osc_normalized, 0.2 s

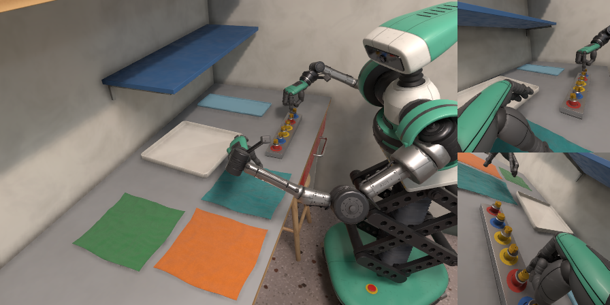R 403 -354 81, 16 20 -97, 87 44 23, 0, tips 21 44 80, 17 47 124, 6 44 74, -10 40 66, -22 39 59. L 581 34 115, -40 -54 -74, -45 82 -35, 96, tips 15 12 123, 21 -106 124, 4 -106 125, -12 -107 122, -28 -104 102. Base. Camera 582 979 760, 7 -82 -56, -100 -5 -5

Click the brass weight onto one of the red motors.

[0.001, -0.005, 0.001, 0.000, 0.000, 0.000, 1.00, 0.000, 0.000, 0.000, 0.000, 0.000, 0.000, 0.000, 0.000, 0.000, 0.000, 0.000, 0.000, 0.000, 0.000, 0.000, 0.000, 0.000, 0.000, 0.000, 0.000, 0.000, -1.00, 0.000, 0.000, 0.000, 0.000, 0.000, 0.000, 0.000, 0.000, 0.000, 0.000, 0.000, 0.000, 0.000, 0.000, 0.000, 0.000, 0.000, 0.000]
